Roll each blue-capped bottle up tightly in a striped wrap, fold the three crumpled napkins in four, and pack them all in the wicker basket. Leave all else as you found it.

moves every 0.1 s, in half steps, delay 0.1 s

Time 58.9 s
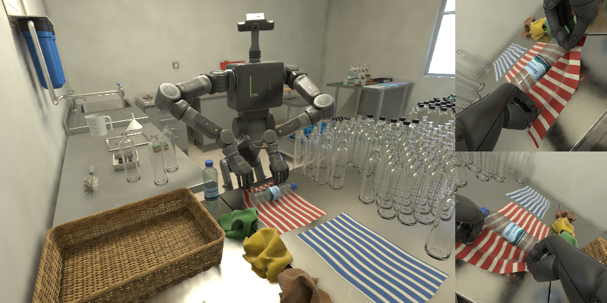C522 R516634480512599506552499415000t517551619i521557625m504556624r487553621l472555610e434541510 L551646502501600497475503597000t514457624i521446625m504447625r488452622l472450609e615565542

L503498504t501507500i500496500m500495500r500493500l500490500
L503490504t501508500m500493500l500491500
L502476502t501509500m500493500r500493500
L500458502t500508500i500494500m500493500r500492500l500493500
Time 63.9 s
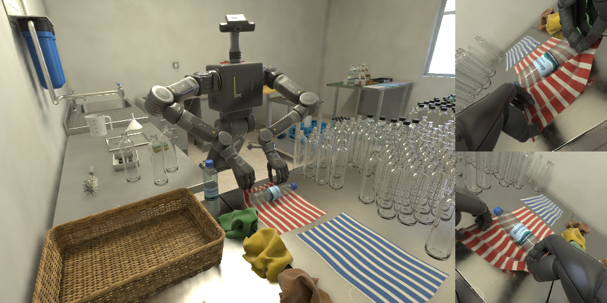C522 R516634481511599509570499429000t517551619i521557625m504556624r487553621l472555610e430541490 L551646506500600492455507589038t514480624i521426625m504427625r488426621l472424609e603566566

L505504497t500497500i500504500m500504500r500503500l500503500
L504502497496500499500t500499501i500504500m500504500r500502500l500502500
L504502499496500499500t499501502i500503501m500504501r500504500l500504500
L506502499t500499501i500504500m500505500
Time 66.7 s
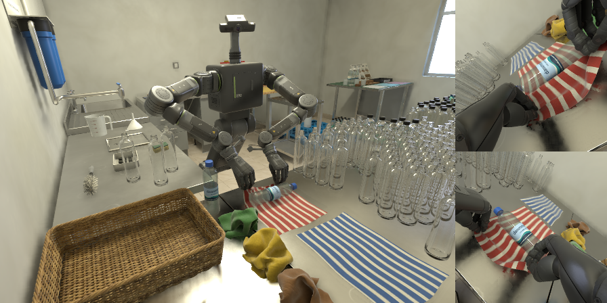C522 R516634480511599509570499429000t517551619i521557625m504556624r487553621l472555610e430541491 L553646502504599484454516588000t516455625i522445627m503450626r488453622l473452610e602569567

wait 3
L501502504502500502500t502476489i497519493m501508496r500499500l500499500
L499502506t500493496i498506497m501500498r500494500l499494500
L499502506505500503500t500501499i499505498m501499499r500495500l500497499
L498502509t500508500i501497499m501492500r500490500l500491500
L498502509t500503500i501500499m500497500r500498500l500497500
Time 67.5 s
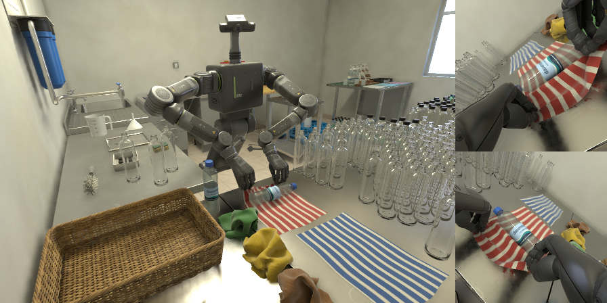C522 R516634480511599509570499429000t517551619i521557625m504556624r487553621l472555610e430541491 L553646503503599486454514588000t515459625i521446627m504448625r488448622l473448609e603569567

L498502511502502502500t500508500i501492499m500493500r500495500l500494500
L498502509504500501500t500507500i500496498m500499500r500499500l500497500
L498500509504500501500t500514500i500493499m500494500r500493500l500493500
L498500509504500501500i500499500m500498500r500496500l500496500
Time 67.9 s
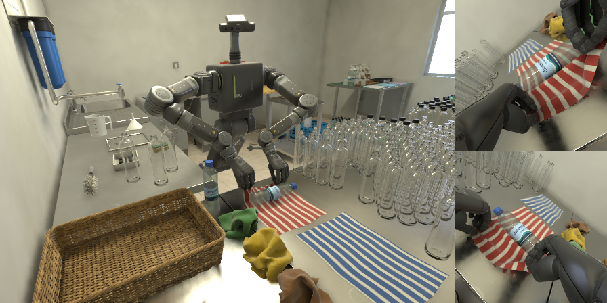C522 R516634480511599509570499429000t517551619i521557625m504556624r487553621l472555610e430541490 L552646504502599488454512588005t515462623i521441625m504442625r488443622l473441609e603569568

L498500509t500517501i500494501m500493500r500492500l500492500
L498500509502500502500i500496501r500495500
L498500509502500502500t500517500i500491500m500491500r500491500l500491500
L498502509504500501500t500512500i500496500m500496500r500496500l500496500
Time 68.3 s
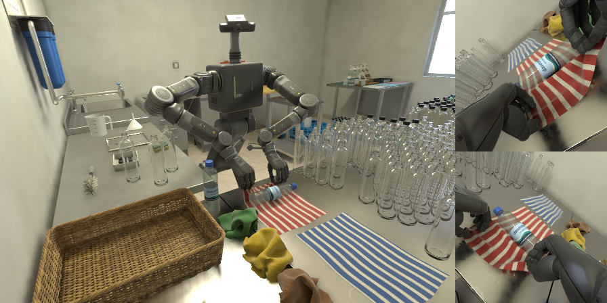C522 R516634480511599509570499429000t517551619i521557625m504556624r487553621l472555610e430541490 L551646505501599490454510588025t515475623i521435626m504435625r488435622l472432609e603569568

L498502509t500515500i500493500m500492500r500492500l500492500
L498502509504500501500m500495500r500495500l500495500
L501506504508500500500t499512500i500493500m500493500r500493500l500493500
L502508498512502500500t499508501
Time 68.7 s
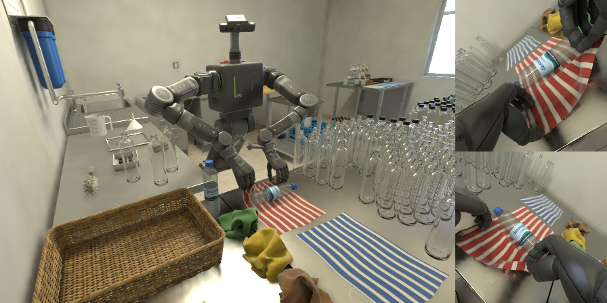C522 R516634480511599509570499429000t517551619i521557625m504556624r487553621l472555610e430541490 L551646506501600493454507589046t516488623i522427626m504427625r488426622l472424609e603568568

L502508498510502500500t499506501m500497500r500497500
hold
L501506506t500496501
Lt500493501
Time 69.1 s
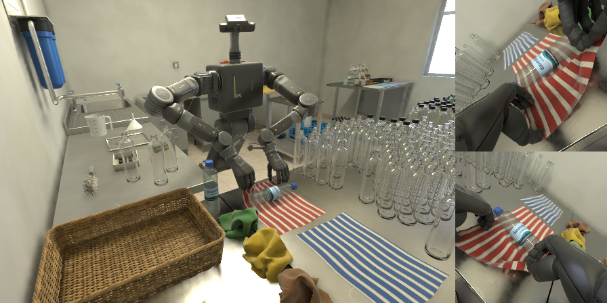C522 R516634480511599509570499429000t517551619i521557625m504556624r487553621l472555610e430541491 L551646505500600498455502589053t515492624i521423625m504424625r487422622l472421609e602567566

Lt500497501i500501500
Lt501490500i499505500m500503500r500506500l500506500
Lt501482498i499509499m500505499r500507500
Lt502473495i499513497m500507498l500506500
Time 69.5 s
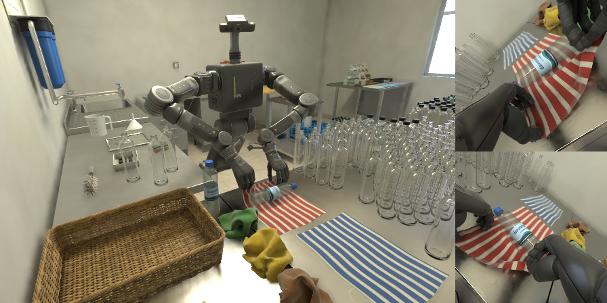C522 R516634481511599509570499429000t517551619i521557625m504556624r487553621l472555610e430541491 L551646505500600499455501589047t515488624i521426625m504425625r487426622l472424609e603567566

L504506499t502473494i500513497m500508498r500505500l500505500
L505504497i500510498m500508499r500506500l500506500
Lt500497500i500505500r500507500l500507500e495496495
L502502502498500498500t499504502m500504501r500507500l500507500
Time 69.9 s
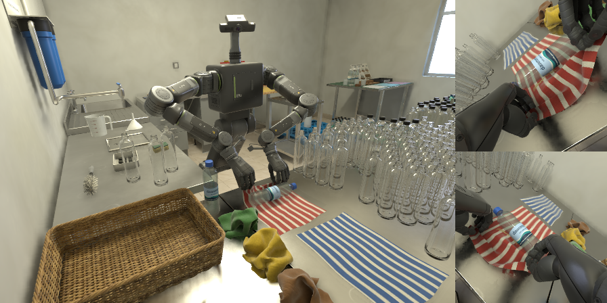C522 R516634480511599509570499429000t517551619i521557625m504556624r487553621l472555610e430541491 L552647504501600498455502589007t517459619i521441622m504435623r488433622l472431609e602568566

L502500500t499507503i500499501r500506500l500506500
L502502500i500499501m500502501
L504502497t499506502r500503500l500503500
Lt500500501i500501501m500501501r500503500
